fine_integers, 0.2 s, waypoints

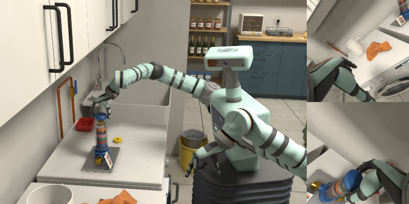R 635 -125 229, 0 1 -100, 89 -45 -1, 64, tips 12 1 104, 20 77 106, 5 77 105. L 337 449 267, 0 0 -100, -100 0 0, 61, tips 13 10 103, 13 -89 104, 5 -37 63. Base. Camera 642 1286 832, -16 -92 -36, -99 16 2
63549,-12462,22884,-26682,-16341,-49,6353,1217,125,10414,1976,7742,10552,548,7734,10526,33652,44876,26735,-22185,22215,23,6075,1278,1048,10326,1296,-8888,10389,547,-3685,6259,0,0,0

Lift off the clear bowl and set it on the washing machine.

63544,-12512,22939,-29895,-9563,23,5776,1317,625,10414,1976,7492,10552,549,7387,10527,33665,44884,26727,-22183,22220,27,6060,1269,1034,10331,1316,-8907,10414,549,-3684,6247,-4,-4,-3
